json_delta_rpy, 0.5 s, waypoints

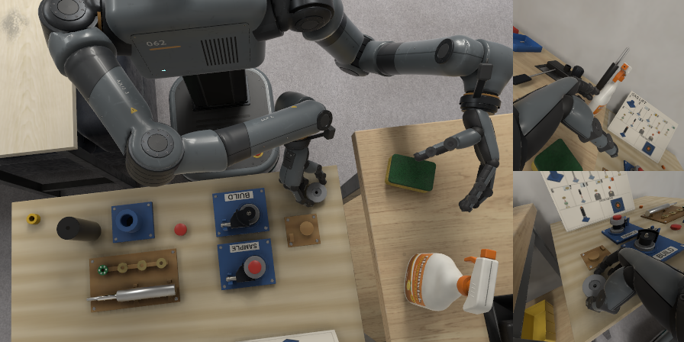R 399 231 14, 42 53 -74, 71 -69 -9, 28, tips 17 15 123, 26 76 125, 6 45 63, -13 42 57. L 444 426 286, 53 -79 -33, -83 -56 0, 96, tips 17 13 122, 29 -106 124, 6 -107 125, -18 -107 121. Camera 539 76 1013, -20 2 -98, 12 99 0

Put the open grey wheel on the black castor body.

{"right": {"position": {"x": 7.5, "y": -38.5, "z": 32.7}, "rotation": {"roll": -0.1, "pitch": 0.0, "yaw": -3.8}, "grip": 0.14, "thumb": {"thumb_x": 3.0, "thumb_y": 8.0, "thumb_z": -1.0}, "index": {"index_x": -1.0, "index_y": -9.3, "index_z": -1.3}, "middle": {"middle_x": 0.0, "middle_y": 0.0, "middle_z": -0.2}, "ring": {"ring_x": 0.0, "ring_y": 1.0, "ring_z": -1.0}}, "left": {"position": {"x": 0.0, "y": 0.0, "z": -0.1}}}
